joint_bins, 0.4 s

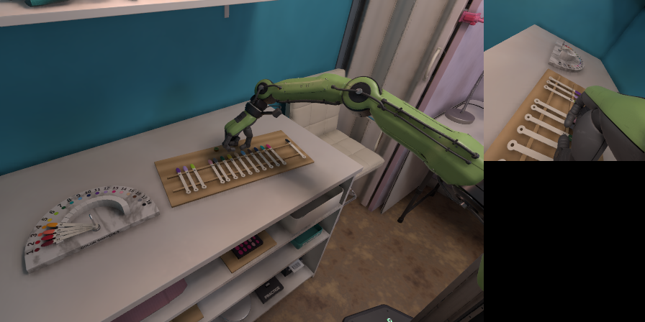R joints -50 115 42 54 115, 486 -650 74, 1 8 -100, 100 6 1, 6, tips 17 32 106, 18 62 107, 6 43 75, -10 40 66. Torso joints 559. Base. Camera 718 74 659, -25 -73 -64, -96 29 4

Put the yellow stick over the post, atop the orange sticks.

126 126 142 105 130 17 128 128 128 128 128 128 128 128 128 128 128 128 126 128 128 128
